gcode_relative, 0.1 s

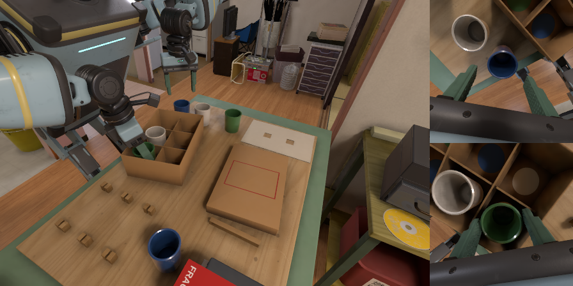R 411 -154 83, 13 23 -97, 86 -51 0, 65. L 363 110 138, 0 0 -100, -71 -71 -1, 74. Base. Camera 763 -464 477, -32 70 -64, 90 44 4

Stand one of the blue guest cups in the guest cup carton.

T1 G91 G1 X0.3 Y-0.3 Z6.9 A0.0 B0.0 C0.0 S73.0
T2 G91 G1 X-0.7 Y-0.1 Z-2.5
